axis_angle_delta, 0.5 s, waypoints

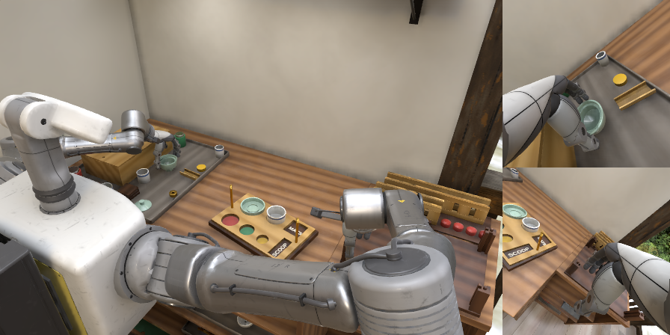R 446 -442 176, 0 0 -100, 100 9 0, 70, tips 12 8 134, 25 94 136, 6 94 135, -11 94 131. L 667 323 51, 2 0 -100, -100 2 -2, 81, tips 11 -2 134, 25 -99 136, 7 -100 135, -11 -44 71. Base. Camera -247 -572 866, 71 41 -57, 49 -87 -2

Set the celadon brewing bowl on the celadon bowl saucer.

right position: 0.0 0.0 0.0; gripper: 7.0; thumb: 0.0 -0.1 0.0; middle: 0.0 0.0 0.0; ring: 0.0 0.0 0.0
left position: 0.0 0.0 0.0; gripper: 6.8; thumb: 0.1 -0.6 0.0; index: 0.0 0.7 0.0; middle: 0.0 1.0 0.0; ring: 0.0 0.0 0.0
base: 0.0 0.0 0.0
